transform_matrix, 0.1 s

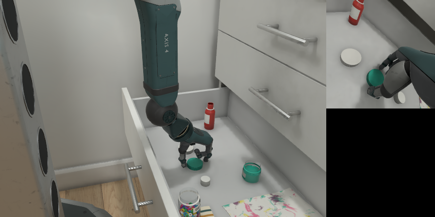R 189 -472 18, 10 1 -99, 9 -100 0, 35, tips 15 12 124, 15 81 125, 6 44 74. Camera -465 -206 554, 86 -23 -46, -26 -97 -1
matrix: 0.991 0.089 0.103 0.189 0.089 -0.996 0.009 -0.472 0.103 0.001 -0.995 0.018; gripper: 0.035; thumb: 0.015 0.012 0.124; index: 0.015 0.081 0.125; middle: 0.006 0.044 0.074

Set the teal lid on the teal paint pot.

matrix: 0.991 0.088 0.101 0.189 0.087 -0.996 0.008 -0.472 0.102 0.001 -0.995 0.013; index: 0.016 0.081 0.125
